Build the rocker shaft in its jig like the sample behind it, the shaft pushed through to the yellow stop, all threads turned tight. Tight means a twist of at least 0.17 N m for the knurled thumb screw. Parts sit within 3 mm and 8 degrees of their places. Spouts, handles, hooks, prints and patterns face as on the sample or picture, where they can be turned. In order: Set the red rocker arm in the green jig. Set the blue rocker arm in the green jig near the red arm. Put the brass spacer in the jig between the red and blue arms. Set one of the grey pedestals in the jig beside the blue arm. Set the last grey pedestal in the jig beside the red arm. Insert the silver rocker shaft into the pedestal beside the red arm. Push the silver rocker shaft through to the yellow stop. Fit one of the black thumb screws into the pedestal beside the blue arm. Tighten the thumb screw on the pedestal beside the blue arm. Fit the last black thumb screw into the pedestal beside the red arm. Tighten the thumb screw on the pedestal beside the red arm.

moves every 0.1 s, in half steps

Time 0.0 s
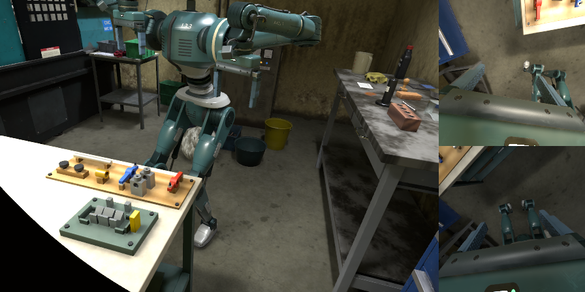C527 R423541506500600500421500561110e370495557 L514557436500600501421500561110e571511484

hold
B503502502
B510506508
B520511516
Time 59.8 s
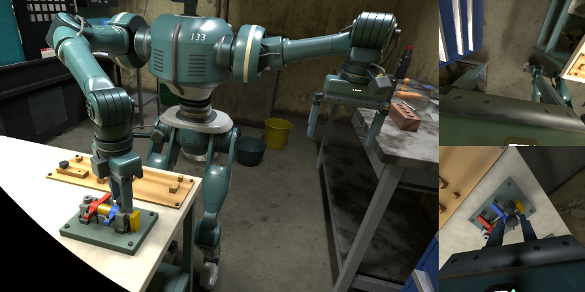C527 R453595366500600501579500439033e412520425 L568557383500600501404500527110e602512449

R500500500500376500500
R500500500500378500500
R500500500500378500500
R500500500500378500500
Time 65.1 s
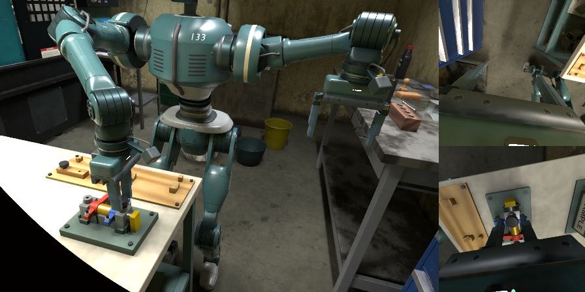C527 R453595366500600501492501400034e414517425 L568557383500600501404500527110e602512449

R500500500500378500500
R499500498500378500500
R499500498500378500500
R500500500500376500500
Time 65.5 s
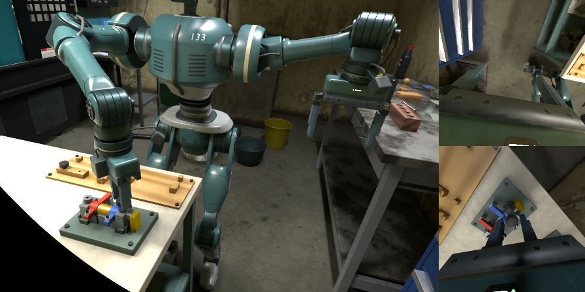C527 R452595366500600501572501431034e412520425 L568557383500600501404500527110e602512449

R500500500500378500500
R501500502500378500500
R500500500500378500500
R500500500500376500500
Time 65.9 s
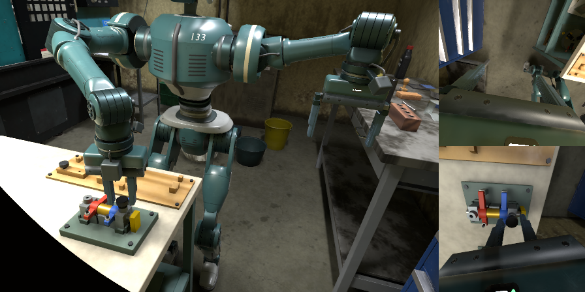C527 R453595366500600501599500513034e411523425 L568557383500600501404500527110e602512449

R500500500500376500500e494504502
R500500500499378498500
R500500500500378500500
R500500500500378500500
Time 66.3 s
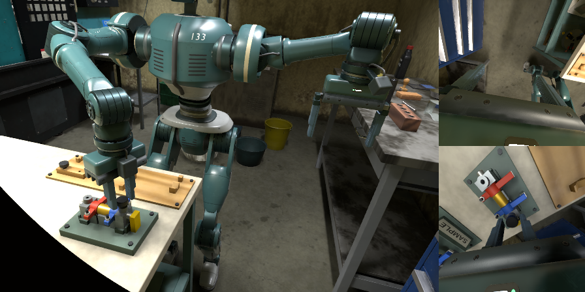C527 R452595366500600501552499585034e410524425 L568557383500600501404500527110e603511449

R502500499500378500500
R500500500500378500500
R500500500500378500500
R500500500500376500500
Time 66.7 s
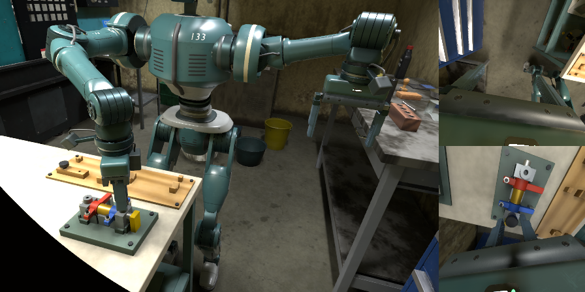C527 R453595366500600501466499594034e409527425 L568557383500600501404500527110e603511449

R500500500500376500500
R500500500500386500480
R500500500500428500500
R500500500500472500500
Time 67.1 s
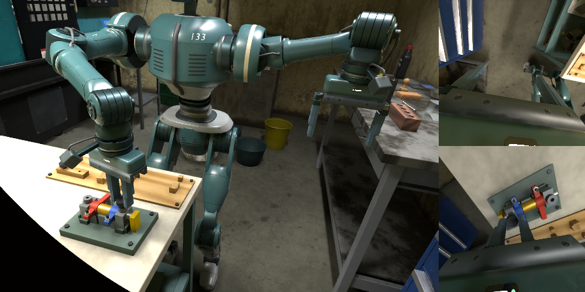C527 R453595366500600501411500546024e409528425 L568557383500600501404500527110e603511449

R500500500
R500500500500508500500
R500500500500550500500e503488501
R500500500500596500500
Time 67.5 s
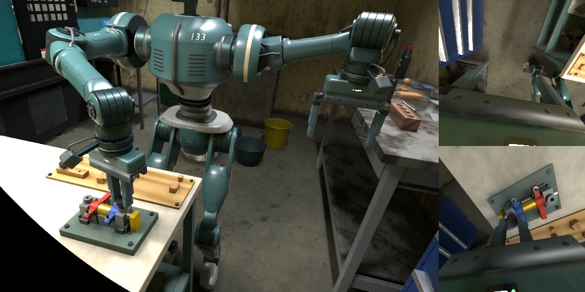C527 R453595366500600501417500556023e409527425 L568557383500600501404500527110e603511449

R500500500500618500500
R500500500500622500500
R500500500500622500500
R500500500500622500500
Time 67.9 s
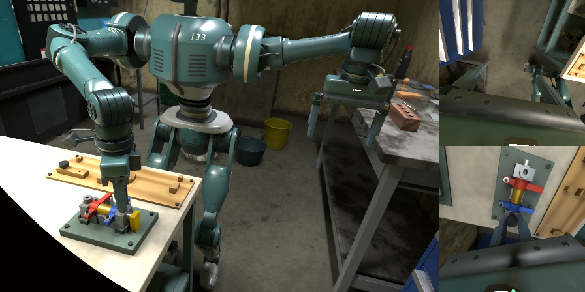C527 R453595366500600501489499599023e409526425 L568557383500600501404500527110e602511449

R500500500500622500500
R500500500500624500500
R500500500500624500500
R500500500500622500500
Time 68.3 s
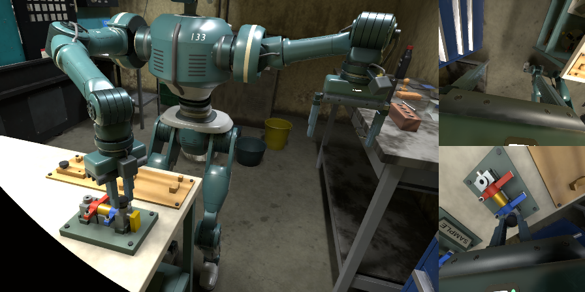C527 R453595366500600501571500571023e410524425 L568557383500600501404500527110e602511449

R500502500500622500500e503486503
R500502500500622500500
R500502500500624500500
R500502500500624500500
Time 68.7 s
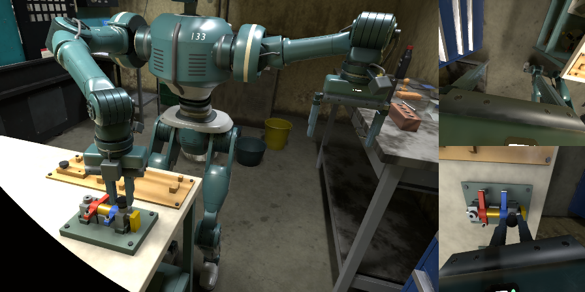C527 R452595366500600501599500489023e411522425 L568557383500600501404500527110e603511449

R500502500500622500500
R500502500500622500500
R500502500500622500500
R500502500500622500500e510482502
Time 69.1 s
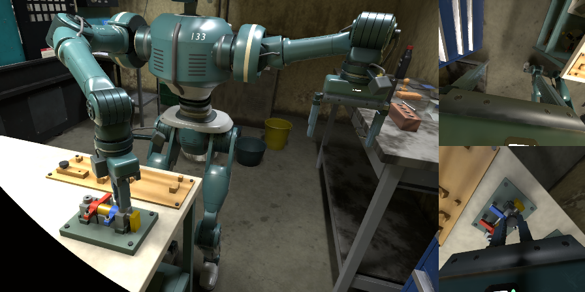C527 R452595366500600501554501416023e412520425 L568557383500600501404500527110e603511449

R500502500500622500500
R500502500500622500500
R500502500500622500500
R500502500500614500500
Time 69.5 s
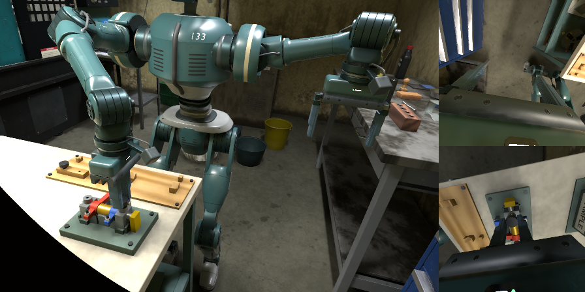C527 R453595366500600501468501405023e414517425 L568557383500600501404500527110e603511449

R500502500500574500500
hold
hold
hold
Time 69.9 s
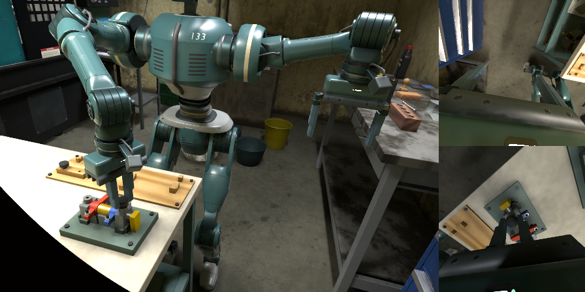C527 R453595366500600501439501421023e415516425 L568557383500600501404500527110e603511449

R500502500500500500510
hold
hold
hold
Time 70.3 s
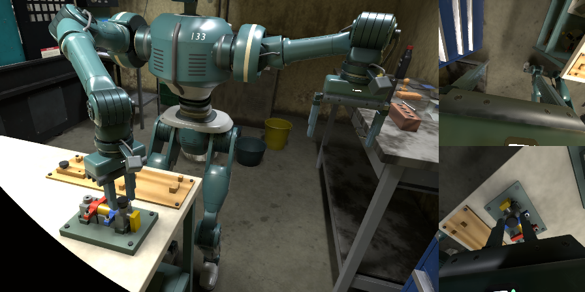C527 R453596366500600501439501421033e415516425 L568557383500600501404500527110e603511449

R500498500500474500500
R500498500500430500500
R499500498500396500500
R500500500500386500500
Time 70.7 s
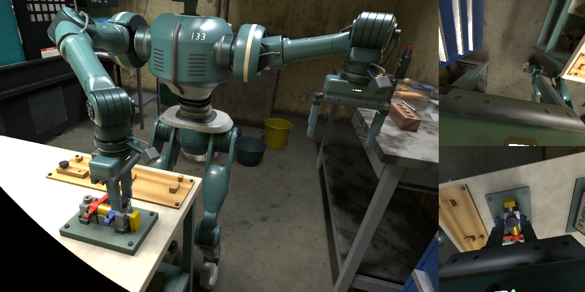C527 R453595366500600501489501401033e414517425 L568557383500600501404500527110e603511449

R500500500500384500500
R500500500498384501500
R500500500498384501500
R500500500500384500500
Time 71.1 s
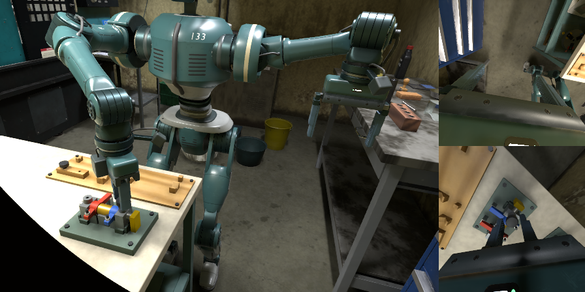C527 R453595366500600500567500425033e412520425 L568557383500600501404500527110e603511449

R500500500500384500500
R500500500500384500500
R500500500500386500500
R499500498500386500500
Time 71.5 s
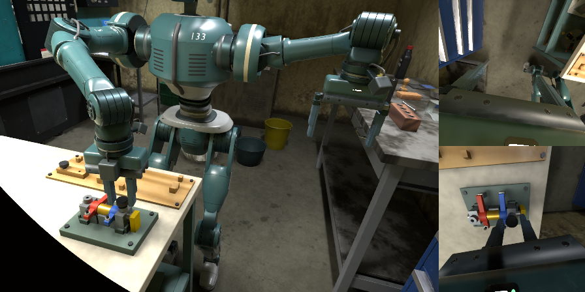C527 R453595366500600501600500500033e411522425 L568557383500600501404500527110e603511449

R500500500500384500500e500502500
R501500502500384500500
R503500501500384500500
R500500500500384500500
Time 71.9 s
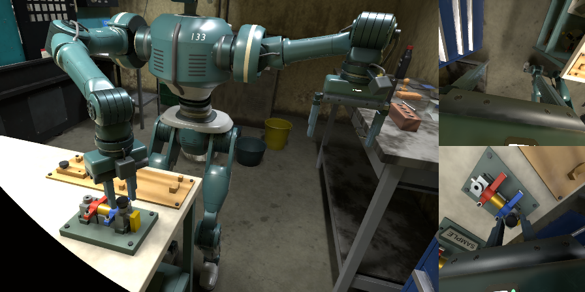C527 R453595366500600501566499575033e410524425 L568557383500600501404500527110e603511449

R499500498500384500500
R500500500500384500500
R500500500500384500500
R500500500500384500500
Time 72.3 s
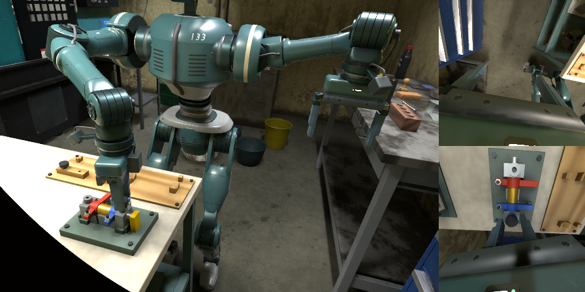C527 R453595366500600501488499599033e409526425 L568557383500600501404500527110e603511449

R500500500500384500500
R500500500500384500500
R500500500500384500500
R500502500500386500500
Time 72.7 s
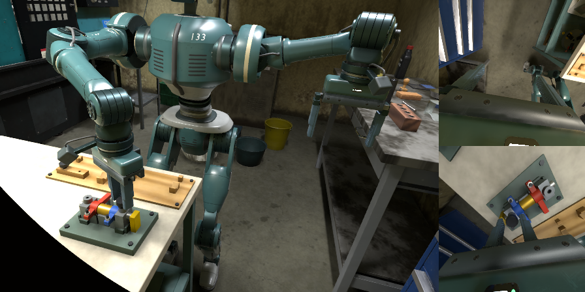C527 R453595366500600501418499557033e409528425 L568557383500600501404500527110e603511449

R500502500500410500480
R500500500500454500500
hold
hold
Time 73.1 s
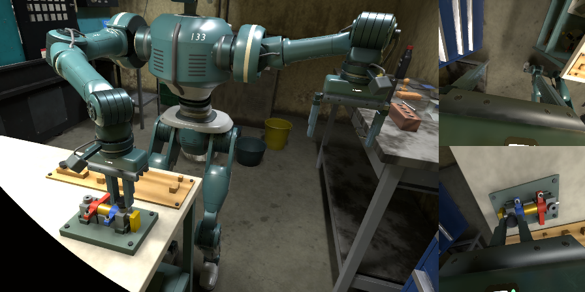C527 R453596366500600501404500530023e409528425 L568557383500600501404500527110e603511449

hold
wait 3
R500500500500548500500
R500500500500596500500e501490502
R500500500500618500500
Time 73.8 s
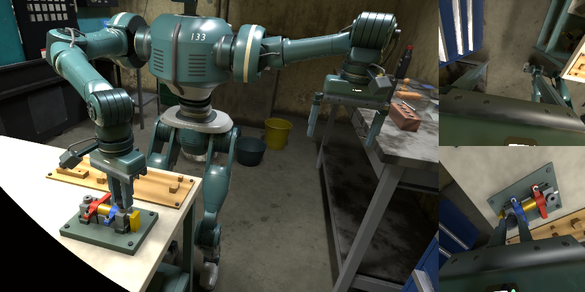C527 R453596366500600501420500560023e409528425 L568557383500600501404500527110e603512449

R500500500500620500500
R500500500500620500500
R500500500500620500500
R500500500500620500500
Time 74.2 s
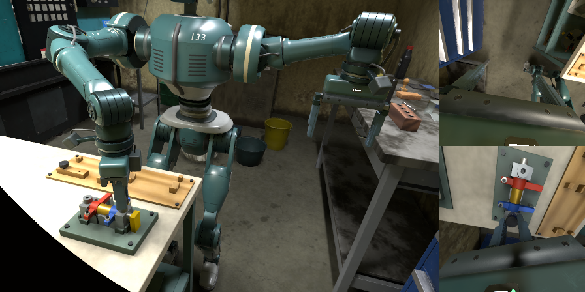C527 R453596366500600500494500600023e409526425 L568557383500600501404500527110e602512449

R500500500500620500500e504488500
R500500500500620500500
R500500500500620500500
R500500500500622500500
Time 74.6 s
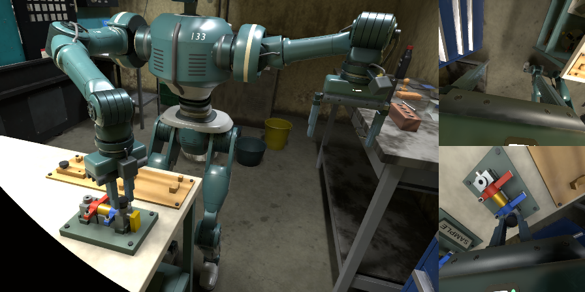C527 R453596366500600501571500570024e410524425 L568557383500600501404500527110e603511449

R500500500500624500500
R500500500500624500500
R500500500500624500500e505486502
R500500500500624500500
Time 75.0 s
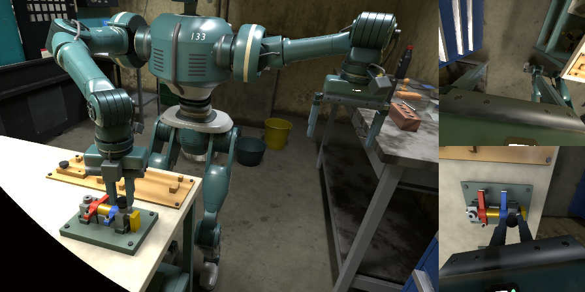C527 R453596366500600501599500490024e411522425 L568557383500600501404500527110e603511449

R500500500500622500500
R500500500500624500500
R500500500500624500500
R500500500500622500500
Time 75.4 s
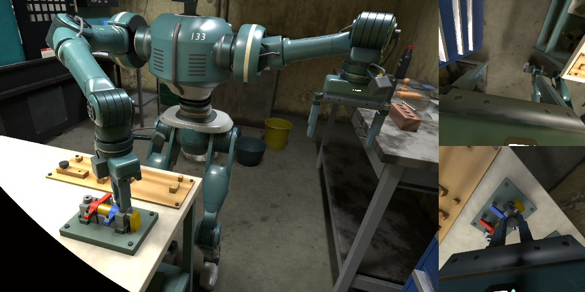C527 R453596366500600501556501417024e412520425 L568557383500600501404500527110e603511449

R500500500500624500500e512482502
R500500500500624500500
R498500501500616500500
R498500501500580500500
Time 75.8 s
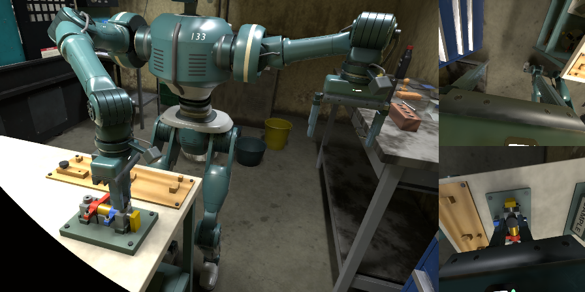C527 R453596366500600500475500403024e414517425 L568557383500600501404500527110e603511449

R500500500500542500500
hold
hold
R500500500500502500500
hold
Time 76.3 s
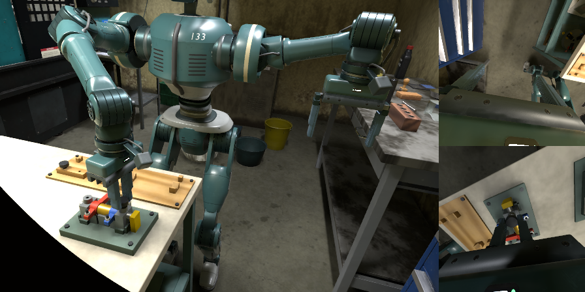C527 R452596366500600501458500409023e415516425 L568557383500600501404500527110e603511449

R500500500500502500513
hold
hold
hold
R500498500
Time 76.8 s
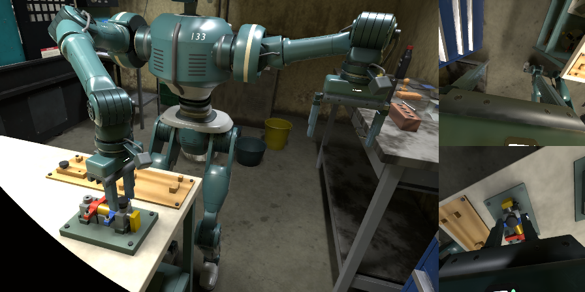C527 R452596366500600501457501410036e415516425 L568557383500600501404500527110e603511449

R500482500
R497464503500496500500
R478458520500472500500
R458466538500446500500
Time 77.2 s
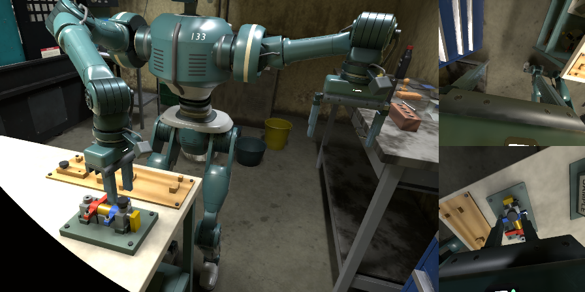C527 R451590368500600501465500407036e411512427 L569557382500600501404500527110e603511449

R438486553500426500500
R430506561500414500500
R427516564502408499500
R427518564503408501500
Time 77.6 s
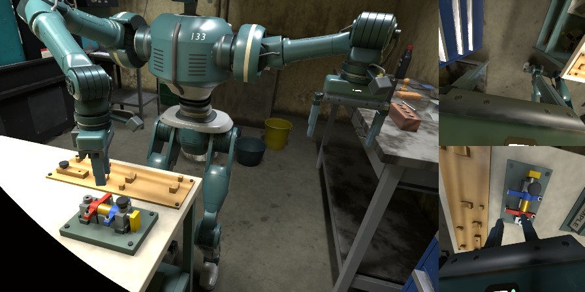C527 R437589380500600500523500403036e392507433 L568557383500600501404500527110e603511449

R428518566501408502500
R426518567500408500500
R426518565500408500500
R427518564501408502500e428506555
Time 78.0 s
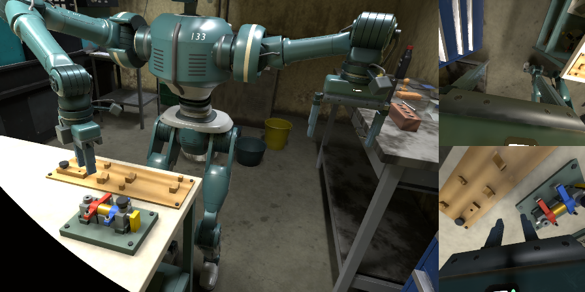C527 R422593394500600500579500439036e374508443 L568557383500600501404500527110e603511449

R427516564501408502500e434506559
R427516564503408501500e435510565
R426518567502406499500
R428518566502408499500e435536576
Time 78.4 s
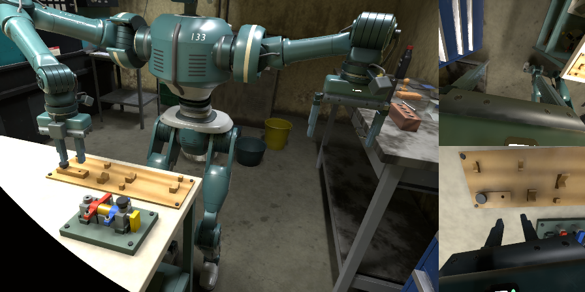C527 R407597408501600500600499502036e360511457 L568557382500600501404500527110e603512449

R430518561500412500500e442538577
R439522555500422500500e453538573
R461526536501448502500e469538548
R481528517501474502500
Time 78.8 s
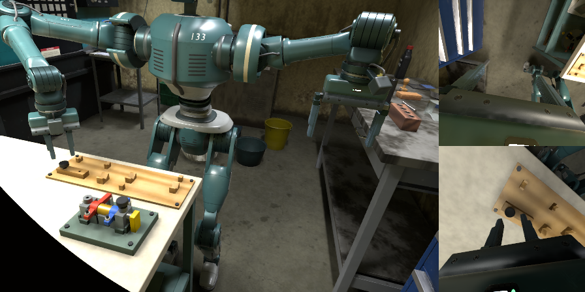C527 R395601419501600500585499553036e350519472 L568557383500600501404500527110e603511449

R493520505
R498506501500498500500
R500500500
hold
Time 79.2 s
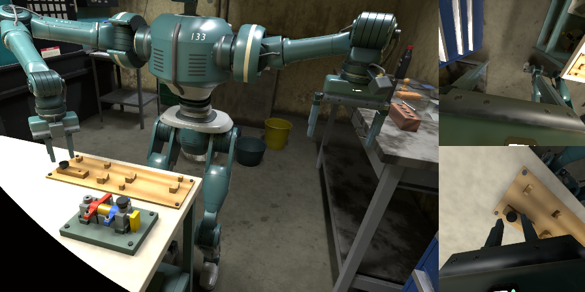C527 R394604420500600501583500556036e349521473 L568557383500600501404500527110e603511449

R502502499
R500512500
R500522500
R499526498
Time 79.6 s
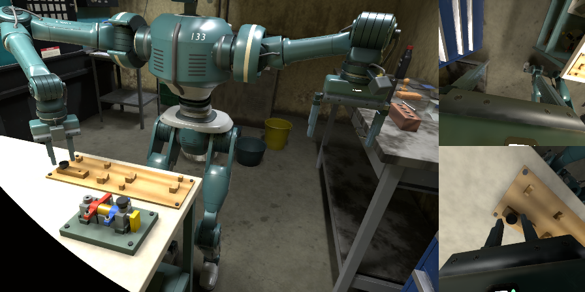C527 R394607420500600501583500556036e349521472 L568557383500600501404500527110e603511449

R499522498500502500477
R500514500
hold
hold
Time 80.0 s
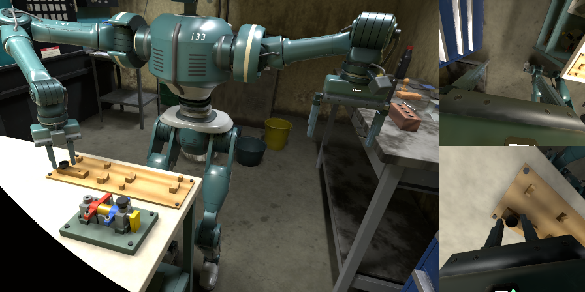C527 R394609420500600501583500556036e350523471 L568557383500600501404500527110e603511449

R500500500
hold
hold
hold
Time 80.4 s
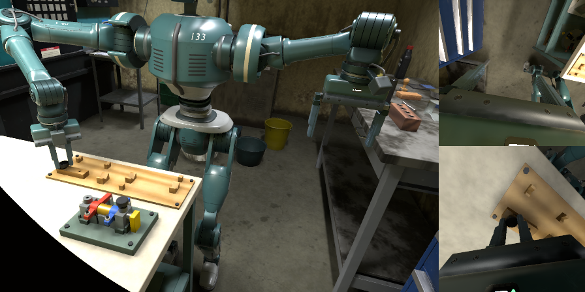C527 R394609420500600501583500556023e350523471 L568557383500600501404500527110e603511449

R500496500
R500482500
R501462497500494500500
R511448484500474500500
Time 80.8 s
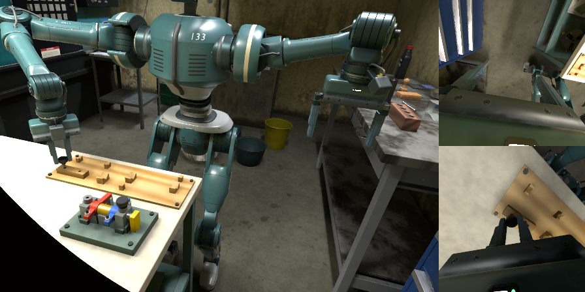C527 R394604419500600501581500559023e349521472 L568557383500600501404500527110e603511449

R524446470500448500500
R534458457500426500500
R540476452500414500500e533484444
R543484449500408500500e534486444
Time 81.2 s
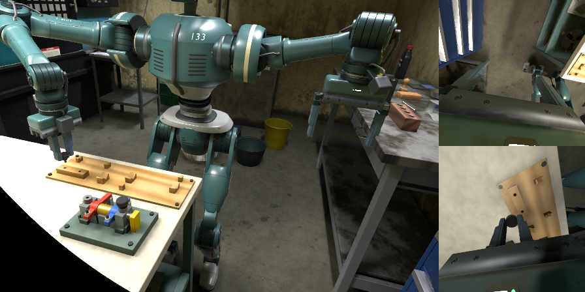C527 R401597410500600501538499592023e354518464 L568557383500600501404500527110e603511449

R542484447500406500500e537492445
R542484447500406500500e535498450
R541486449500408500500e536502452
R541486449500408500500e538502453
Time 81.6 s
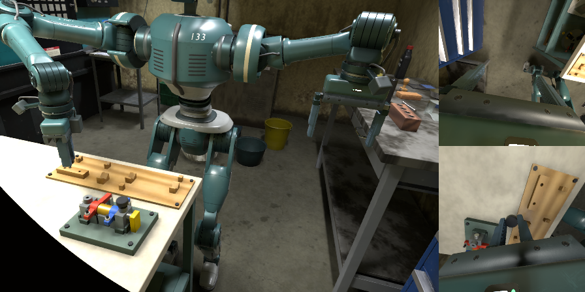C527 R410593399500600501472499596023e362517453 L568557383500600501404500527110e603511449

R541484449500408500500e538502457
R543484449500406500500e541502458
R542484447499406498500
R541484448499406498500
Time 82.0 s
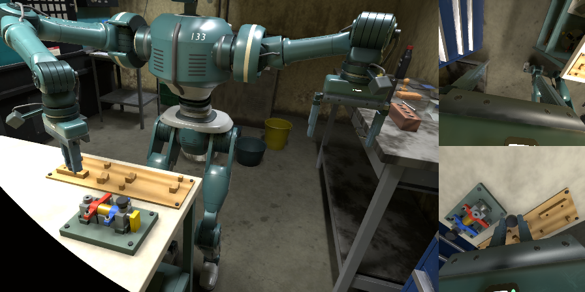C527 R419590388500600501418499557023e371518443 L568557383500600501404500527110e603511449

R541486448500406500500
R543484449498408501500
R543486449498408501500
R538494451498412501500
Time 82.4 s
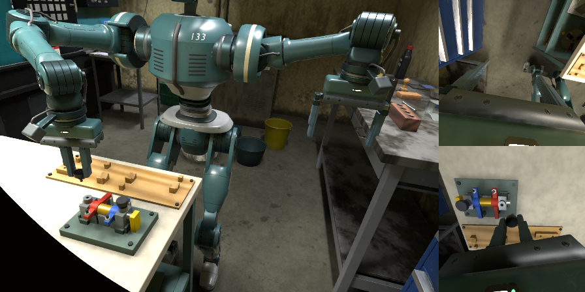C527 R427587377500600501400500493023e381520435 L568557383500600501404500527110e603511449

R534506457500422500500
R521520473500450500500
R510526487499478498500
R501520497
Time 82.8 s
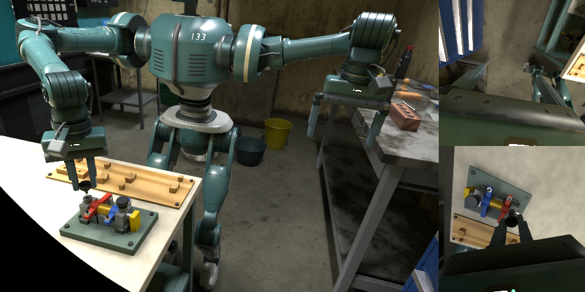C527 R431591372500600501407501463023e388524431 L568557383500600501404500527110e603511449

R500508500498498501500
hold
hold
R500502500
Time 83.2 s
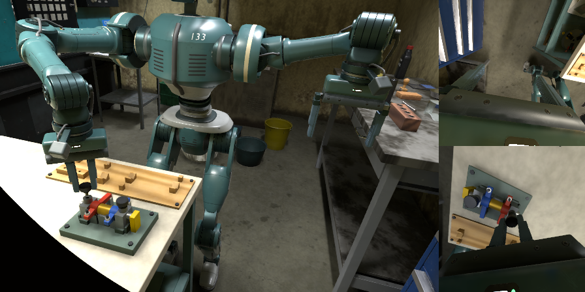C527 R431592372500600500407500462023e388525431 L568557383500600501404500527110e603511449

R498506501502502499500
R498510501
R500512500
R500514500
